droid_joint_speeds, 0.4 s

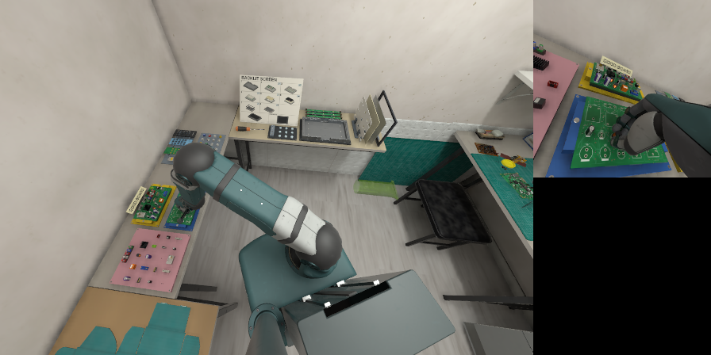R joints -44 60 101 -21 13, 462 424 838, -6 13 -99, 83 56 3, 4, tips 14 37 125, 24 57 125, 6 56 125. Torso joints 745. Base. Camera 5 150 1684, 51 -18 -84, -32 -95 0

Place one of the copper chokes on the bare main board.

[0.00, 0.00, 0.00, 0.00, 0.00, 0.93, -0.001, -0.023, 0.005, 0.001, 0.014, 0.002, 0.000, 0.014, 0.003, 0.000, 0.000, 0.000, 0.000]
